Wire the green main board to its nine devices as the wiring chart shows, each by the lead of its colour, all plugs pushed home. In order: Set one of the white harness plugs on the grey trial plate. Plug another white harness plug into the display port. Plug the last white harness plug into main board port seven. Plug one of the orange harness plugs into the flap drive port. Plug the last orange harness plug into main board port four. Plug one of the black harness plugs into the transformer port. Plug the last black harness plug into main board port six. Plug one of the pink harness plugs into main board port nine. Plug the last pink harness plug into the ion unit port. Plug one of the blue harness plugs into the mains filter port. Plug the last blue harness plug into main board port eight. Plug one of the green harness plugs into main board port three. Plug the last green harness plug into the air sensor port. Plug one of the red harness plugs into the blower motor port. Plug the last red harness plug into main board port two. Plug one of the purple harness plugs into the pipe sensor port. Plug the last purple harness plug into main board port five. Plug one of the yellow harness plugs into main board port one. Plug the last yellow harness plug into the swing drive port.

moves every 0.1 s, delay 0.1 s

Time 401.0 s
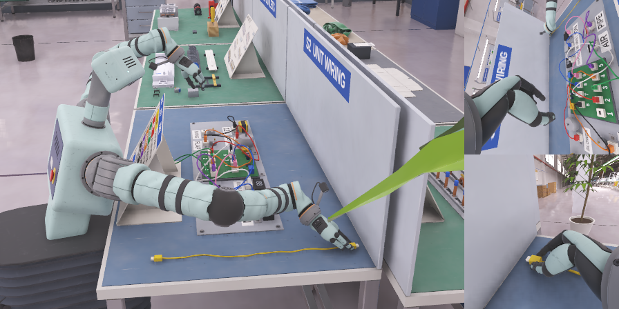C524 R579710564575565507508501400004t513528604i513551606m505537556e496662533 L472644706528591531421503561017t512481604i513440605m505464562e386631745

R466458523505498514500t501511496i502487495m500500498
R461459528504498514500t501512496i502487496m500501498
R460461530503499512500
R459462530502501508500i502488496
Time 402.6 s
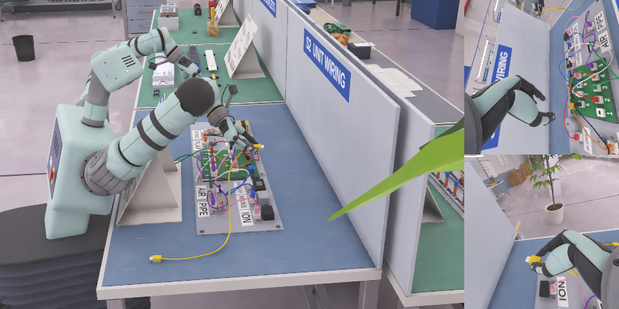C524 R517654602583556505487527405005t513527604i513551606m505538553e480601556 L472644706528591531421504561017t512481604i513440605m505464562e386631745

Rt502506499i500495499m500499501
hold
Rt501506498m500499502
Ri501493498
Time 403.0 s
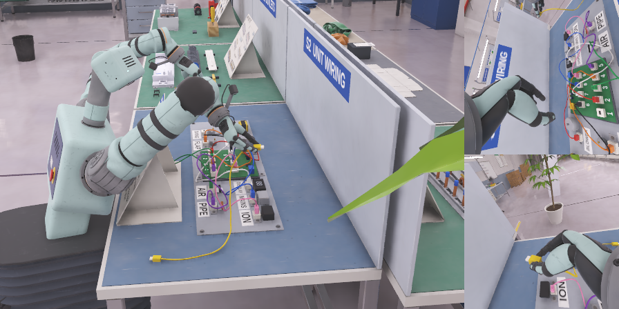C524 R517654602583555504486527405005t514527605i513552606m505537553e480601556 L472644706528591531421503561017t512481604i513440605m505464562e386631745

R499499498
R499499498501500500500
hold
hold
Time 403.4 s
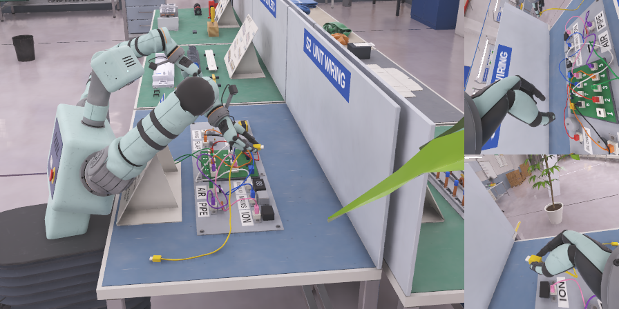C524 R517654602583555504486527405005t514527604i513552606m505537555e480601556 L472644706528591531421504561017t512481604i513440605m505464562e386631745

hold
B500504500
B501512500
B503523500
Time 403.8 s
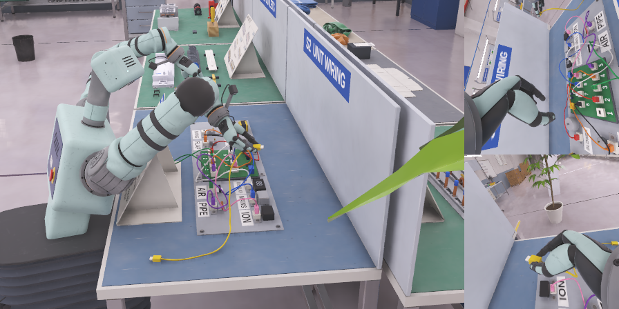C524 R517654602583555504486528405005t514527604i513552606m505537555e480601556 L472643707528591531421503561017t512481604i513440605m505464562e386631746

B504533500
B505542500
B505550500
B506556500
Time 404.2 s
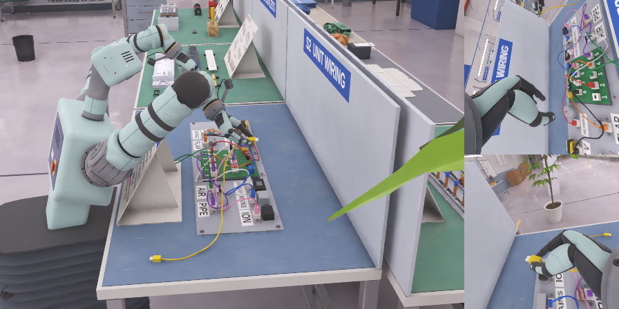C524 R513654618583555504486528405005t514527604i513552606m505537555e477601570 L468644723528591531421503561017t512481604i513440605m505464562e382631759

B507561500
B507564500
B507566500
B507566500
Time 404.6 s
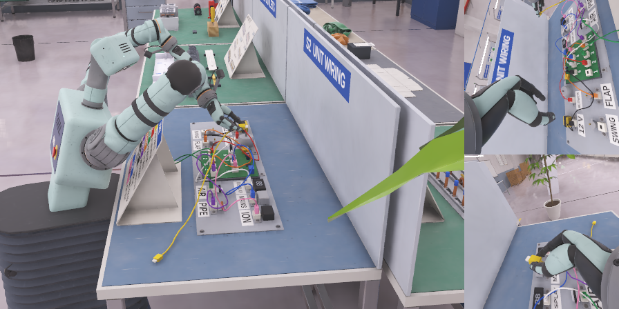C524 R506654645583555504486528405005t514527604i513552606m505537555e470601595 L462644749528591531421503561017t512481604i513440605m505464562e376631785

B507565499
B507561499
B507556500
B506549500
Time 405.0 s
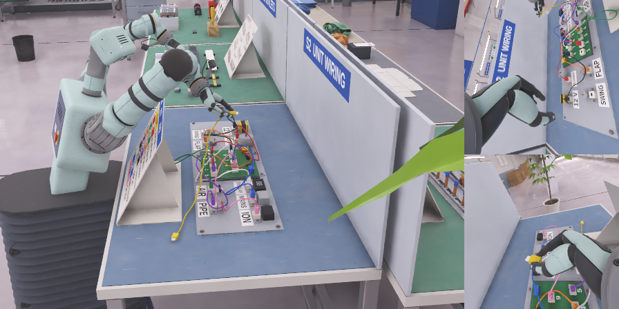C524 R499654672583555504486527405005t514527604i513552606m505537555e463601622 L455644777528591531421504561017t512481604i513440605m505464562e370631812

B504542500
B503533500
B503523500
Rt499506499m500500501 B502513500
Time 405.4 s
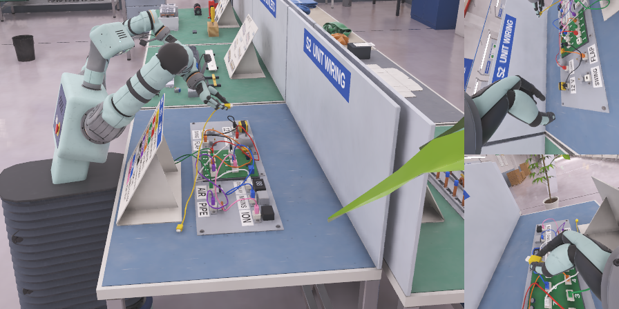C524 R495654689583555504486527405005t514527604i513552606m505537555e459601640 L451644794528591531421504561017t512481604i513440605m505464562e365631831

hold
hold
hold
hold
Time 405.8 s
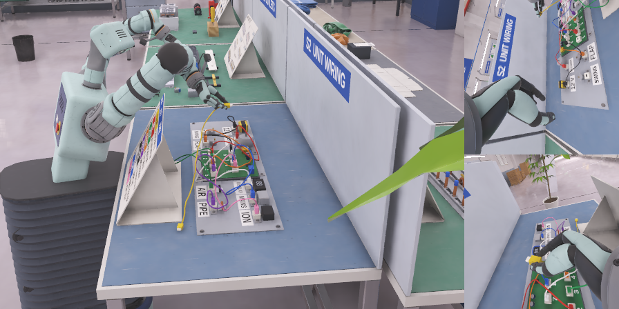C524 R495654690583555504486528405005t512527605i513552606m505537555e458601644 L451644795528591531421503561017t512481604i513440605m505464562e365631834

hold
hold
hold
hold
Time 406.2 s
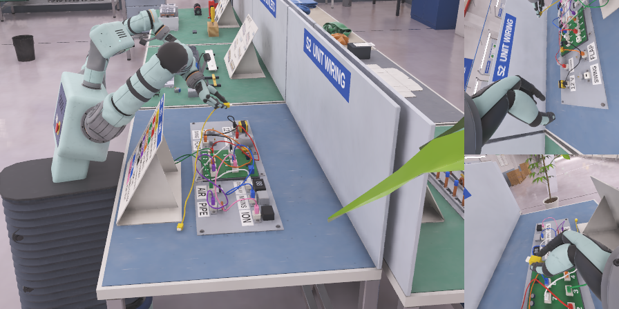C524 R495654691583555504486527405005t512527605i513552606m505537555e458601644 L450644795528591531421504561017t512481604i513440605m505464562e364631834

hold
Rt502506498
hold
hold
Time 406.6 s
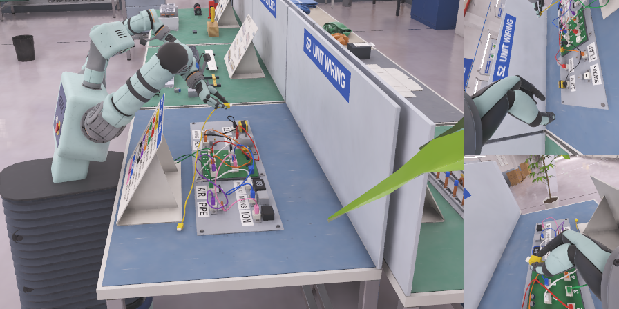C524 R495654690583555504486527405005t513527605i513552606m505537555e458601644 L450644795528591531421504561017t512481604i513440605m505464562e364631834

hold
hold
hold
hold
hold
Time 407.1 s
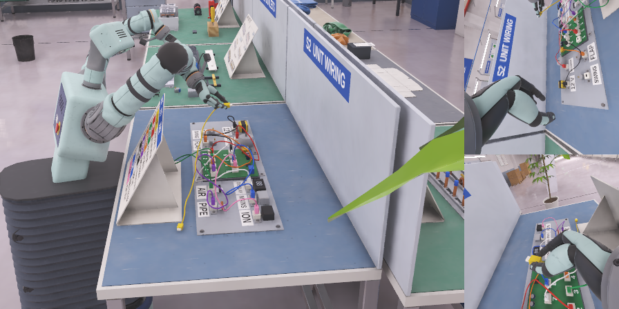C524 R495654690583555504486527405005t513527604i513552606m505537555e458601644 L451644795528591531421504561017t512481604i513440605m505464562e364631834

hold
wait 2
R497500506497495504500
R492501513494489509500
R482505522491484513500
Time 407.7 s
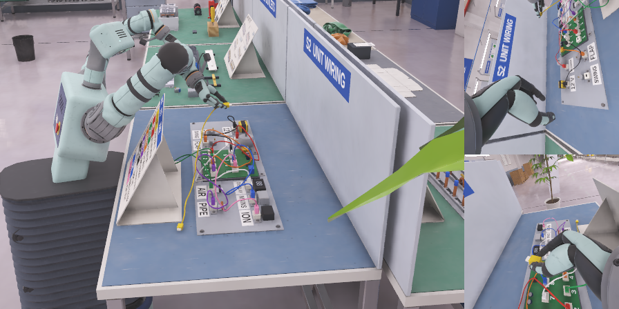C524 R494655692580559506490524403005t513527604i513552606m505537556e458602645 L451644795528591531421503561017t512481604i513440605m505464562e364631834

R471509529488481516500
R462514531487483518500t500507498i501493498
R459519530488487521500t500508498i501492497e497498537
R466523525490492525500t501509497i502490497m500500499e502505533
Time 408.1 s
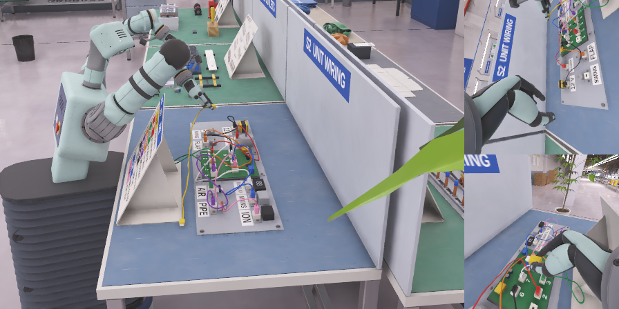C524 R480661705561579512511506401005t513527604i513552606m505537556e459601655 L450644795528591531421503561017t512481604i513440605m505464562e364631834

R476525518492497528500t501510497i502489497m500501498e509514526
R487527512495501526500t501511496i502488496e508513519
R495527507497502522500t502512496i502487495e498503518
R499524503498502517500m500500499e496501516
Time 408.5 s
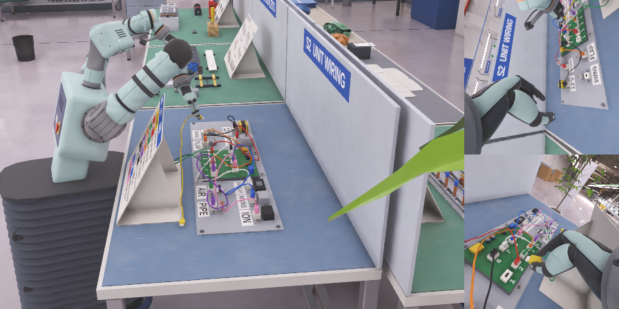C524 R471674713526596503513500401004t513528604i513551606m505538554e460604667 L451644795528591531421503561017t512481604i513440605m505464562e364631834

R501525502499502513500i502488496e504509512
R504538501500502512500e517526512
R507549501499502512500
R506544500500502508500
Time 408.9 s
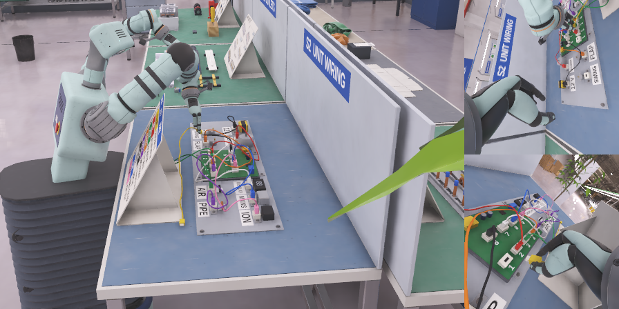C524 R471689714506600500510500401004t514528604i514551606m505538553e461608673 L450644795528591531421504561017t512481604i513440605m505464562e364631834

R503531499501501503500
R500516498
Rt501510497i501489497
R499500499500500500500t500507498i500493498
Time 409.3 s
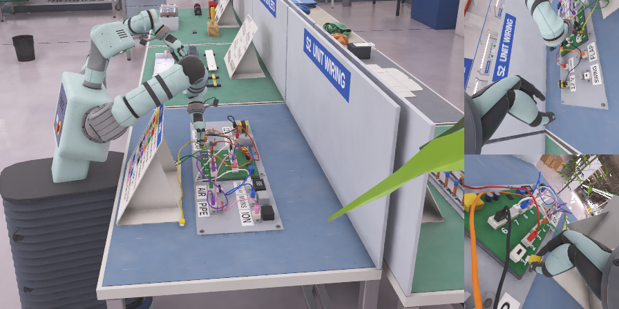C524 R472701714500600500509500400004t514528604i514551606m505538553e468620676 L451644795528591531421504561017t512481604i513440605m505464562e364631834

Rt500506499i500494498m500500501
hold
Rm500499502
Rt501506498
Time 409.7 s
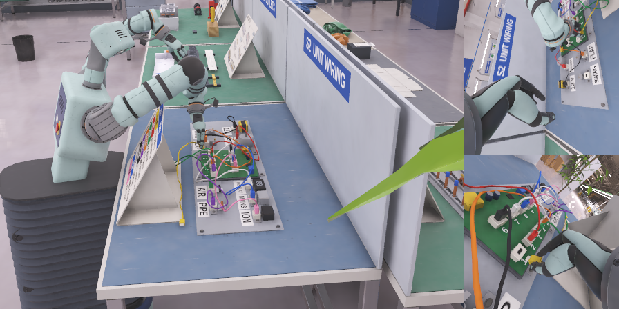C524 R472701714500600500509500400005t513527604i513552606m505538554e468620676 L451644795528591531421504561017t512481604i513440605m505464562e364631834

hold
hold
hold
hold
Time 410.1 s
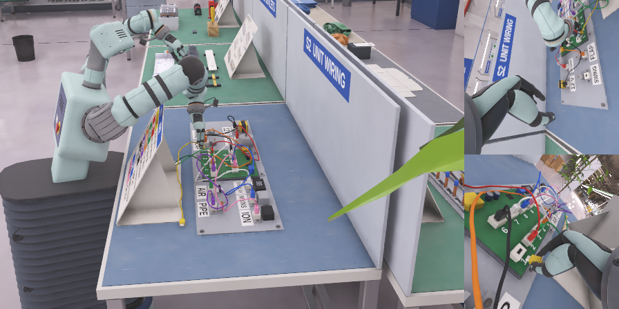C524 R472701714500600500509500400005t514527604i513552606m505537555e468620676 L450644795528591531421504561017t512481604i513440605m505464562e364631834

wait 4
R501501498
R502503498
R504502499
R507500499
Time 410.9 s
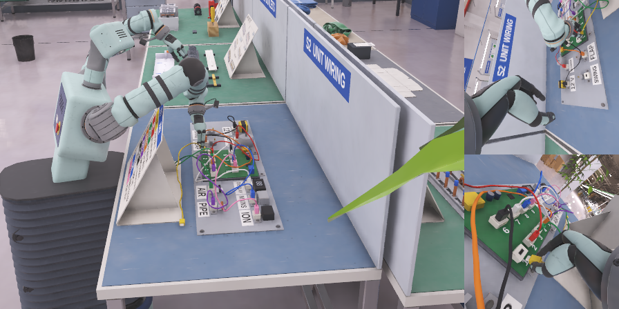C524 R473702714500600500509500400005t514527604i513552606m505537555e469621676 L450644795528591531421504561017t512481604i513440605m505464562e364631834

R508497499
R508495500
R508496500
R507497499
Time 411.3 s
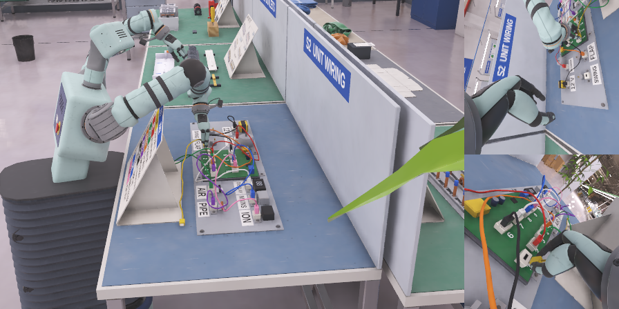C524 R477702715500600500509500400005t513527604i513552606m505537555e469622675 L450644795528591531421504561017t512481604i513440605m505464562e364631834

R505498499t500505499i501492498m500500501
hold
R501498499
hold
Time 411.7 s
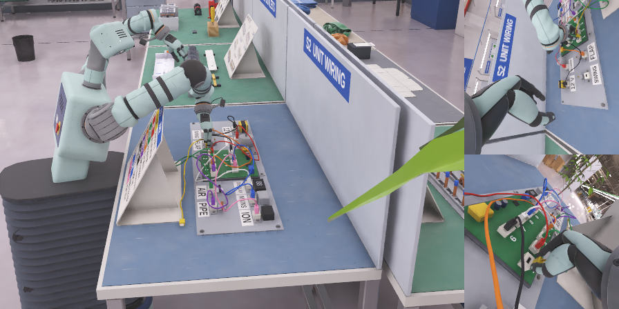C524 R479701715500600500509500400005t512527604i513551606m506537556e469622675 L450644795528591531421504561017t512481604i513440605m505464562e364631834

R500496499
R499494499
R499494499
R500494499
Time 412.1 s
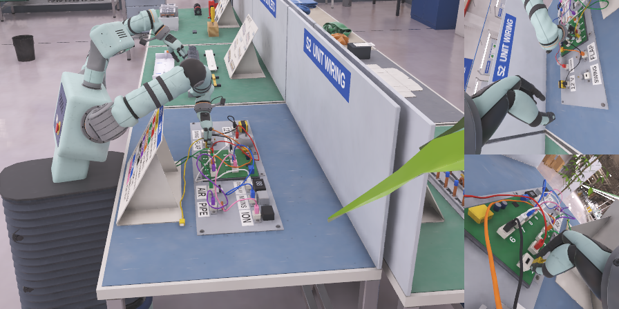C524 R479700715500600500509500400005t512526605i513551606m506537556e469622675 L450644795528591531421504561017t512481604i513440605m505464562e364631834

R505496499
R508498499
R506499499
hold
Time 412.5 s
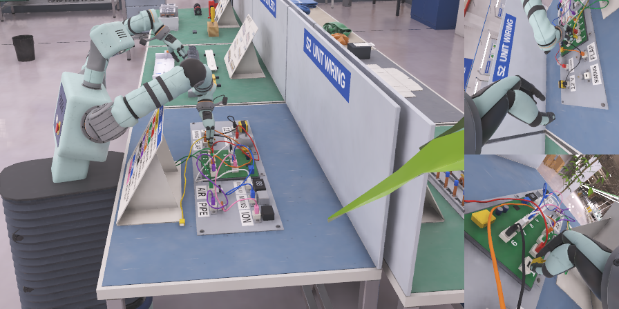C524 R481699715500600500509500400005t512526605i513551606m506537556e469621674 L451644795528591531421504561017t512481604i513440605m505464562e364631834

hold
R499498499
hold
hold
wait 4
